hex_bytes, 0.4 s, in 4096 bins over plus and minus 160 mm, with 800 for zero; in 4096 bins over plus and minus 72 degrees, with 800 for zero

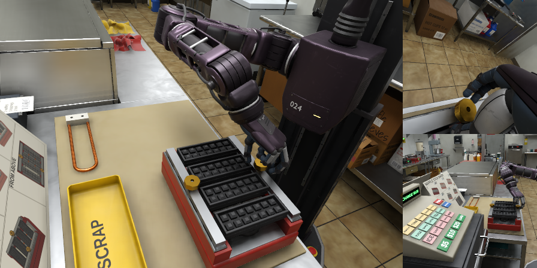R 165 370 416, 0 100 0, 92 0 -39, 39, tips 12 14 105, 20 65 105, 5 65 106, -8 35 49, -18 33 45. Base. Camera 484, 7 60 80, 99 -11 0

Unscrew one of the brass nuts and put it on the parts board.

7F48037FA80D800AC384B8018108008017F18008008008008017FA82480080080E800800800
